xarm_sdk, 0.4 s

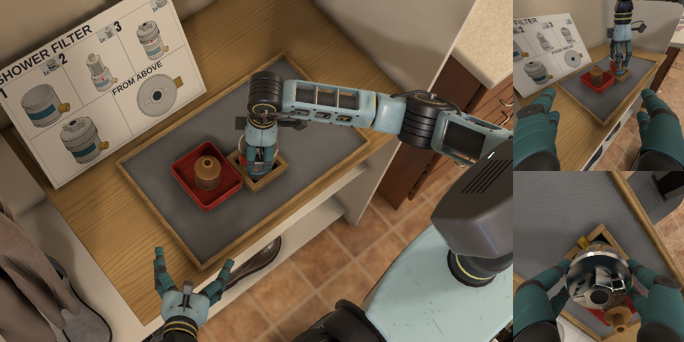R 522 -46 97, 0 0 -100, -77 64 0, 71, tips 19 -43 130, 19 44 131, -19 44 131, -19 -43 131. L 379 236 176, 65 -66 -38, -73 -68 -7, 112, tips 19 66 131, 19 -66 131, -19 -66 131, -19 66 131. Base. Camera 57 440 1400, 29 -31 -90, -63 -77 6
right.set_servo_cartesian([522.3, -46.4, 97.4, -179.8, 0.1, -129.6])
right.set_gripper_position(537)
right.move_thumb(19.2, -42.6, 130.3)
right.move_index(18.6, 44.2, 131.2)
right.move_middle(-18.6, 44.4, 131.3)
right.move_ring(-18.6, -43.1, 131.3)
left.set_servo_cartesian([378.6, 236.4, 175.5, -169.1, -67.0, -57.4])
left.set_gripper_position(850)
left.move_thumb(18.6, 66.1, 131.0)
left.move_index(18.6, -66.2, 131.0)
left.move_middle(-18.6, -66.2, 131.0)
left.move_ring(-18.6, 66.2, 131.0)
base.move(0.0, 0.0, 0.0)

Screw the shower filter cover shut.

right.set_servo_cartesian([522.2, -46.4, 98.2, -179.9, 0.0, -130.4])
right.set_gripper_position(676)
right.move_thumb(18.8, -52.8, 130.9)
right.move_index(18.6, 53.7, 131.2)
right.move_middle(-18.6, 53.4, 131.3)
right.move_ring(-18.6, -52.3, 131.3)
left.set_servo_cartesian([378.4, 236.4, 175.6, -169.0, -66.9, -57.5])
base.move(0.2, -0.2, 0.0)
